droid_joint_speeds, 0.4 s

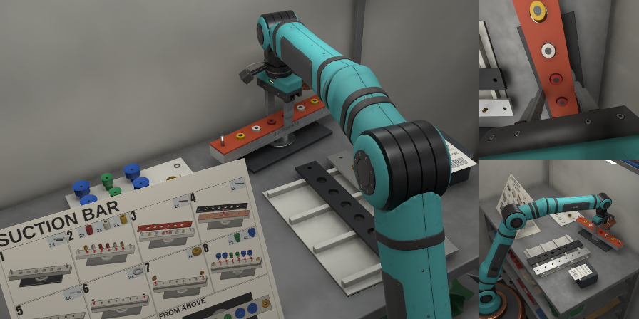R joints 24 20 76 0 84 68, 793 -325 82, 0 0 -100, 100 -4 0, 55. Base. Camera -109 515 849, 64 -50 -59, -64 -76 -4

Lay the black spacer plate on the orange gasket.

[0.00, 0.00, 0.00, -0.01, 0.00, 0.01, 0.38, 0.000, 0.000, 0.000]
